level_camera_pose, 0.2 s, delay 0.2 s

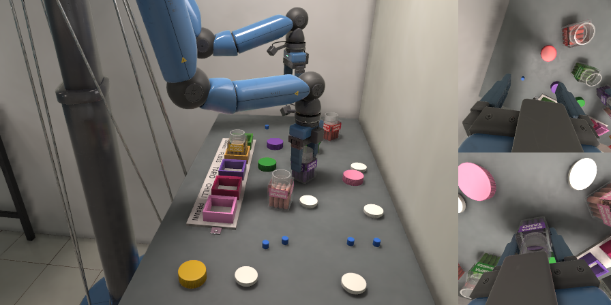R 201 491 894, 0 100 0, -73 0 -69, 60. L 217 369 1236, 0 100 0, 18 0 -98, 94. Base. Camera 541, -1 45 89, 100 2 0
R550623474500600500427500431060 L554592559500600500518500402094 B500500500

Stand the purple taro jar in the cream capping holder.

R549619474500600500429500430055
